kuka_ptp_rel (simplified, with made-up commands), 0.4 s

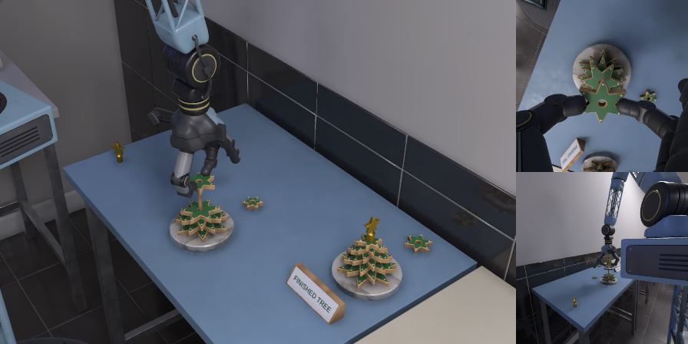R joints 57 32 15 138 -34 14 -26, 373 -292 134, 0 0 -100, 96 27 0, 39, tips 0 -33 158, 30 110 168, 0 30 160, -30 110 168. Torso joints 627. Camera -444 -1141 971, 63 53 -57, 64 -77 -1

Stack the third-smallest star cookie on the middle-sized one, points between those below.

PTP_REL {A1 -2.67, A2 2.02, A3 -2.92, A4 -0.13, A5 -1.24, A6 -2.44, A7 1.39}
GRIP(24.1)
